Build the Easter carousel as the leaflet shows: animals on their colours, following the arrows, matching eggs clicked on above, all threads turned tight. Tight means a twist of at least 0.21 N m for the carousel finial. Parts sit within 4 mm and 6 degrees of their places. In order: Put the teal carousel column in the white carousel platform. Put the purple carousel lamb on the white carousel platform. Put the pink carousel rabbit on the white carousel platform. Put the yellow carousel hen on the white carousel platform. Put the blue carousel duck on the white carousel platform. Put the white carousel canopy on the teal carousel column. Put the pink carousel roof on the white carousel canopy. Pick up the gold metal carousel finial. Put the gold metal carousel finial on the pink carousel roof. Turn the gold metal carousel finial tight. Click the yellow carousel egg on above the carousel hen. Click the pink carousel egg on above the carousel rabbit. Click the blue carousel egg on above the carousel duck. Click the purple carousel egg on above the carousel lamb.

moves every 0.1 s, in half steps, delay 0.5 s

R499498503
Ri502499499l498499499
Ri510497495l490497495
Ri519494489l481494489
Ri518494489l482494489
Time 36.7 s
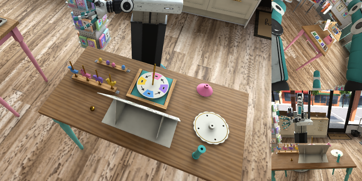C556 R426649477401507491492516598158t500410647i585472647m553573647r447573647l415472647e510557529

Ri516495489l484495489
Ri512496491l488496491
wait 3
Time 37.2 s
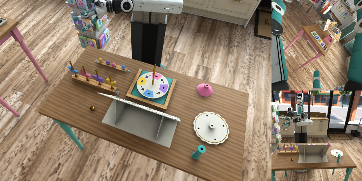C556 R426649477401507491492516598158t500410647i598468640m553573647r447573647l402468640e510557530

R501506502
R501520502e499518498
R498536501e500536500
R499544503e500546500
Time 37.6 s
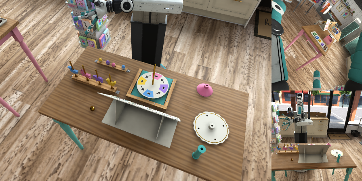C556 R426649477401507491492516598158t500410647i613463629m553573647r447573647l387463629e510557530

R499544503e499544498
R501538502e501540504
R499524503e505530509
hold
hold
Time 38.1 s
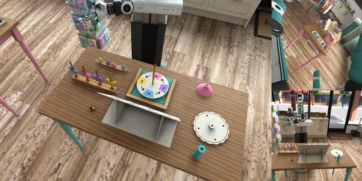C556 R426654477401507491492516598158t500410647i613463629m553573647r447573647l387463629e510561529

hold
R500500500
hold
B502503500
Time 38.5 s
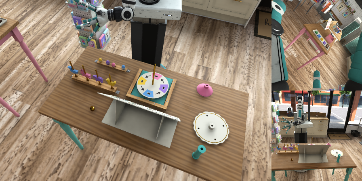C556 R426662477401507491492516598158t500410647i613463629m553573647r447573647l387463629e510569529

B507511500
B514524500
B521536500
B526545501
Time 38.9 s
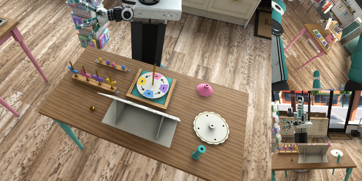C556 R426662477401507491492516598158t500410647i613463629m553573647r447573647l387463629e510570530

B529549501
B529548500
B526543500
B520535501
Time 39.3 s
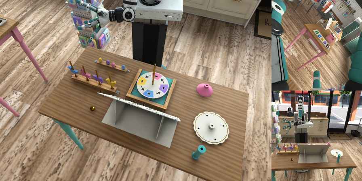C556 R430662474401507491492516598158t500410647i613463629m553573647r447573647l387463629e515570526

B513523501
B506510500
hold
hold
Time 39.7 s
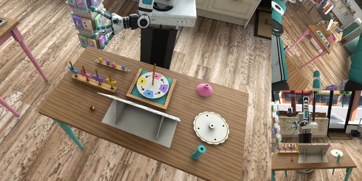C556 R448662461401507491492516598158t500410647i613463629m553573647r447573647l387463629e533570512

hold
hold
hold
hold
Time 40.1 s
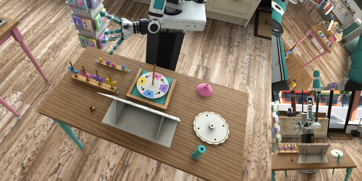C556 R460662451401507491492516598158t500410647i613463629m553573647r447573647l387463629e543570504

hold
hold
R517506488502494499500t500504500m498497500r502497500
R540516470506488498500t500507500m496494500r504494500
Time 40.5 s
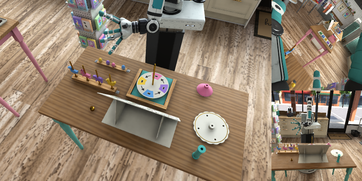C556 R459662452401507491492516598158t500410647i613463629m553573647r447573647l387463629e543570504

R563524454509482495500t500509500m495492500r505492500
R577530440513478494500t500510500m494492500r506492500
R585534433516478492500t500509500m494492500r506492500
R588536430516478492500t500507500m494492500r506492500
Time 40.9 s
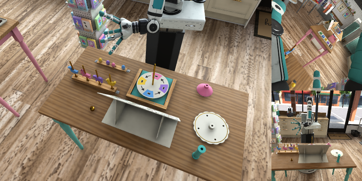C556 R460662451401507490491516598158t500410647i613463629m553573647r447573647l387463629e543570504

R590536430516478492500t500505500m494491500r506491500
R590536430516480492500t500505500m494491500r506491500
R590536428518482492500t500506500m493491500r507491500
R590536428518482492500t500507500m493491500r507491500
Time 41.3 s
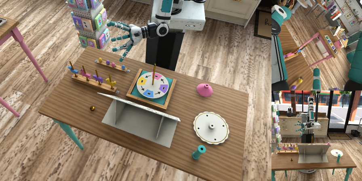C556 R474668439403512477478509597140t500422647i613463629m546563647r454563647l387463629e546570501

R590536428516484490500t500508500m493491500r507491500
R588536428516486490500t500508500m493491500r507491500
R588536428516486490500t500508500m493491500r507491500
R590536428513488489500t500508500m496495500r504495500
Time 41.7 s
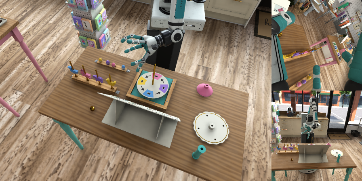C556 R494676423408520466464498593117t500430647i613463629m538552647r462552647l387463629e552573494

R588534428513488489500t500509500m497496500r503496500
R588536428513488487500t500510500m498496500r502496500
R588536428511490488500t500510500
R588536428508490487500t500504499i499500501m497495499r503495499l501500501
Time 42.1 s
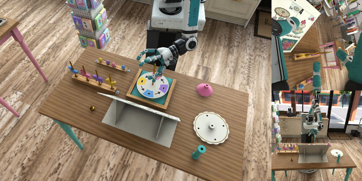C556 R514685407414530459454489588093t500440647i613463629m530542647r470542647l387463629e560577485

R587536426508488487500t500513496i497501503m492489496r508489496l503501503
R587536426508488487500t500501500i500501500m499500500r501500500l500501500
R588538428508490485500t500500501i501500499m502503501r498503501l499500499
R588538428506490485500
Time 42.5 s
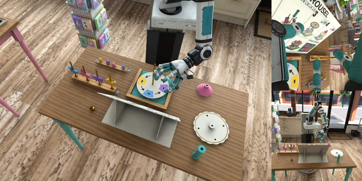C556 R534693391420541456446484583076t500451647i613463629m526536647r474536647l387463629e568584477

R585538427502488487500i503499497l497499497
R585538427499488485500
R585538427499488485500
R583540426497488486500
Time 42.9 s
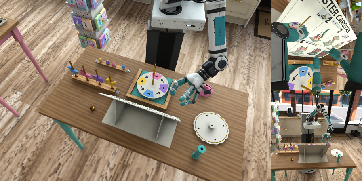C556 R554702374428551454439484578062t500459646i611464631m522531646r478531646l389464631e575593469

R579542427496490489500
R572542432492492490500
R555540444490494491500
R532534458491496492500
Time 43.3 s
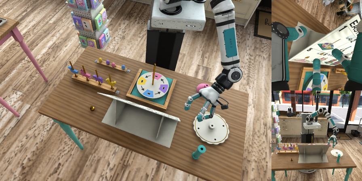C556 R573711358437559450432489573069t500457647i611464631m525534647r475534647l389464631e582605461

R514518478
R503502495497498499500r500501500
hold
hold
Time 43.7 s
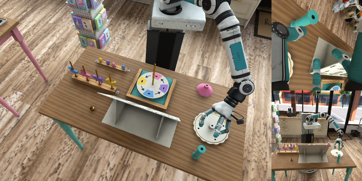C556 R590721342444562444427496569069t500457647i611464631m525534647r475534647l388464631e589622454

R496498501
hold
R490506495
R479520482
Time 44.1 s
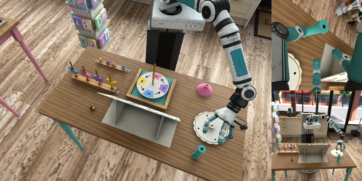C556 R594724337447562442426500568069t500457647i611464631m525534647r475534647l388464631e591630452

R468534468t500504500i501499499m498497500r502497500l499499499
R462542462500498500500t500502500m499499500r501498500
R462542462t500506498i499500500m496495498r504495498l501500500
R463538464t500502500i501500499m498498500r501498500l499500499
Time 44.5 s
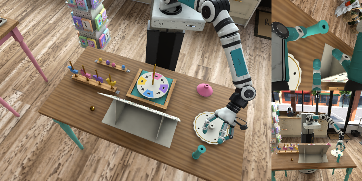C556 R594724337447562442426500567070t500457647i612464631m525534647r475535647l388464630e591630452

R469532470t500505500m497496500r503496500
R476524479t500507501m496495501r504494501
R485512488t500510500m494492500r506492500
R493502498t500510500m493491500r506491500
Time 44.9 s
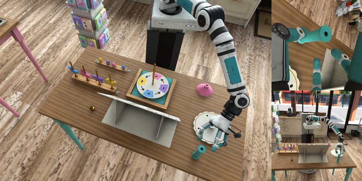C556 R587733330447562442426500567065t500459647i612463630m524533647r476533647l388463630e588640448

R497498503t500511500m493490500r507491500
Rt500511500m493491500r507490500
Rt500503499i499500501m498497499r502497499l501500501
Rt500507496i496501504m496494496r504494496l504501504
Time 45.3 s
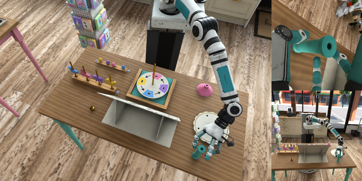C556 R581739323447562442426500567052t500467647i613463629m520528647r480528647l387463629e584653446

Rt500512492i494502505m494491493r506491493l506502505
Rt500513493i494502505m494491494r506490494l506502505
Rt500513493i494502505l506502505
Ri494502505m495491496l506502505
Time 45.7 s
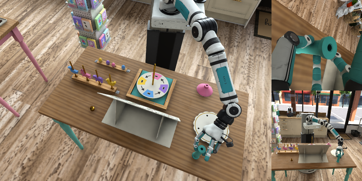C556 R581740323447562442426500567029t500478647i613463629m513519647r487519647l387463629e584654446

Ri494502505l506502505
Ri494502504l506502504
hold
hold
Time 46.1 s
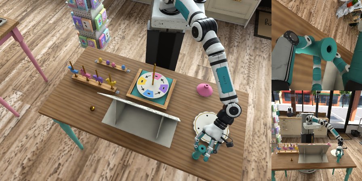C556 R581740323447562442426500567026t500479645i607465634m511517645r488518645l393465634e584654446

Ri496501502m496491495r504490495l504501502
Ri495502503l505502503
hold
Ri496501502l504501502
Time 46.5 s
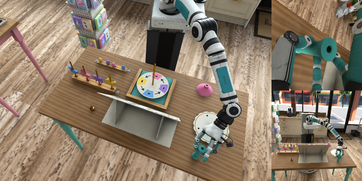C556 R581740323447562442426500567026t500479645i601467639m511517646r488518646l399467639e584654446

hold
hold
Ri498501501l502501501
R497494505
R496494506
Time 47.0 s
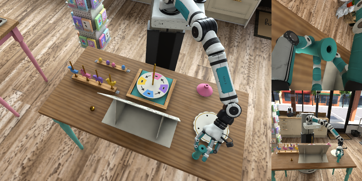C556 R581740323447562442426500567026t500479645i594469643m511517646r488518645l406469643e584654446

Ri498501501m497490496r503490496l502501501
hold
hold
R499472504
R498446507
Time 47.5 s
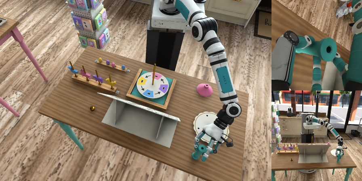C556 R581739323447562441426500567026t500479645i591470645m511517646r488518646l409470645e584654446

R498422524499502498500
R494416546501506497500
R491410568501508497500
R488416589503512497500
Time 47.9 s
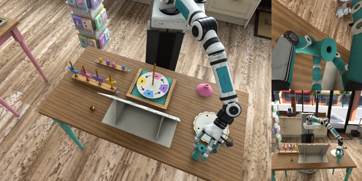C556 R581739323447562442426500567026t500479645i589471645m511517646r488517646l411471645e584653446

R483424601503514497500
R477430607505516496500
R470436611504518494500
R466438613503520495500
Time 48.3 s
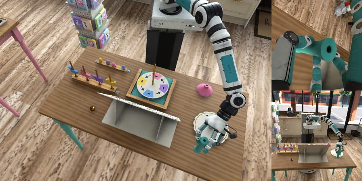C556 R580723329447562443427501569026t500479645i589471645m511517646r488517646l411471645e584635448

R464442611503522497500m498490495r503489495
R461444610505522496500
R455448610506522498500
R448450610504522499500
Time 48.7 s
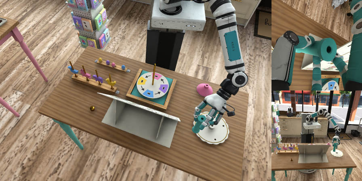C556 R577708351444565449434502575026t500479645i589471645m511517646r488517646l411471645e582609458

R446452609504522499500
R441452608504522499500
R437454608502522499500
R434456604502522499500
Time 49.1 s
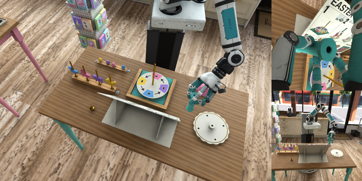C556 R569696375439568458445502584026t500479645i589471645m512516646r487517646l411471645e578590472

R429458602503520501500
R426462599503518501500
R422468596501514502500
R420474590501512502500
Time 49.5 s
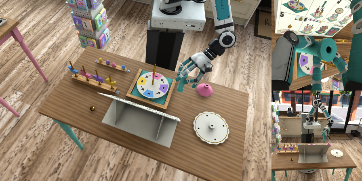C556 R557686398435569469458501591026t500479645i589471645m512516646r487517646l411471645e571577488

R432488573
R448500551503506501500
R471504527
hold
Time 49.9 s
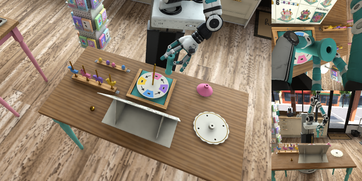C556 R542678419431569478470501595026t500479645i589471645m512516646r487517646l411471645e562569505

R498498501500500500500
hold
R497500503
R493510504499500504500
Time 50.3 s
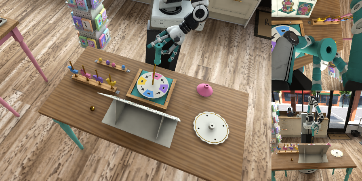C556 R529676433430569482475500597026t500479645i589471645m512516646r487517646l411471645e557566519

R491522505500500506500
R493526504
R497528503r502488495
R499538503
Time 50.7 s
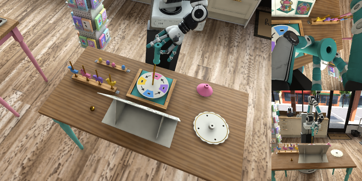C556 R529676433430569482475500597026t500479645i589471645m512516646r487517646l411471645e557566520

R499550503
R498566501
R498578501
R496584501
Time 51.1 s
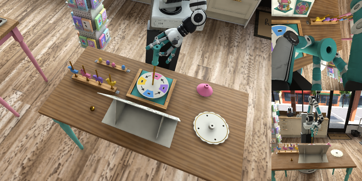C556 R528680434428566482475499597026t500479646i589471645m512516646r487517646l411471645e557566516

R497584503
R499584503
R499582503m499490496r503489495
R499582503
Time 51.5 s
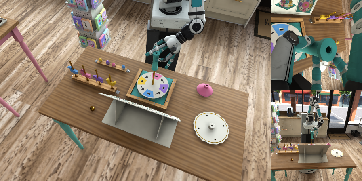C556 R528691434428566482475499597026t500479646i589471645m511516646r487517646l411471645e560569506

R499580503
R499568503
R499552503
R499532503
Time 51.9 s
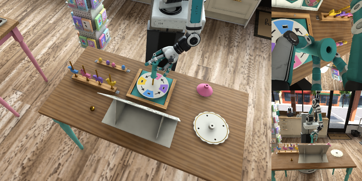C556 R528712434427566482475499597026t500479646i589471645m511516646r487517646l411471645e564576488

R499518503
R499508503
hold
hold
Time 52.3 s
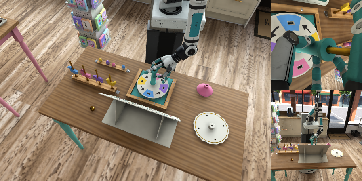C556 R528728434427566482475499597026t500479646i589471645m512516646r487517646l411471645e567587473

Rt500507497m499495498r501494498
R497498503t500501500m499500500r499500500
Rt500499500m500501500
Rm501501500r499501500
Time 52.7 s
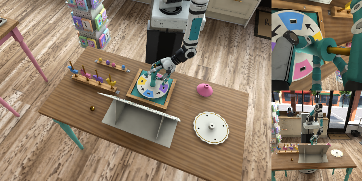C556 R528732434428566482475499597026t500479646i589471645m512516646r488517646l411471645e568591468

Rt500500499
R501496502t500499500m501501500r499501500
R508478504t500495500i502499499m503504500r496504500l498499499
R515460506t500490500i512496493m506508500r494508500l488496493
R520446508t500492500i515495491l485495491
R522436509496500499500t500502500i520493485m499498500r501499500l480493485
R520420510487504494500t500509500m500501500r504495500
R511404513477514489500t500511500m501501500r506492500
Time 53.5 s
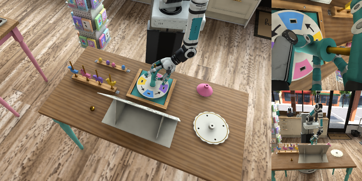C556 R528731434428567482475499597030t500476646i589471645m513518646r487519646l411471645e568591469

R483396512470532485500t500502499i503499498m498497499r501498499l497499498
R453398510466548480500t500499500i502500499m499499500r500500501l499500499
R422414505466564475500t500502501m498497501r501499501
R401436501470576474500t500503501m498497501r502497501
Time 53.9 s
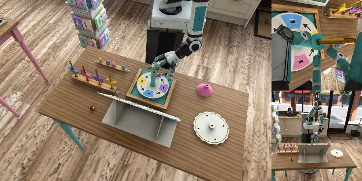C556 R532721435428567481475501597045t500469646i604466637m518524646r482525646l396466636e569582479

R392458498475582475500t500503500m497496500
R387472498477584474500m497495500
R383486497477584474500t500505498i499500501m497496498r503496498l497499497
R381496498477584474500t500501500m499499500r501500500l496499496
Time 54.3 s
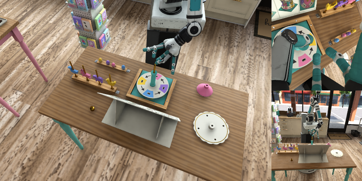C556 R528697437432572483503526596035t500476646i613463629m516522646r485520646l388463629e560570502

R377504499476582472500m499499500l498499498
R375510500474580473500
R375516500473576475500
R378524501473572477500i500500499
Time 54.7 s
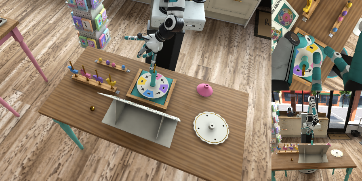C556 R505689438445583506563536569027t500479646i613463629m513518647r488517647l392465633e552568509

R379530503474566479500
R382536501477558480500i501500499
R389544501480548484500i502499498
R399550502483540487500
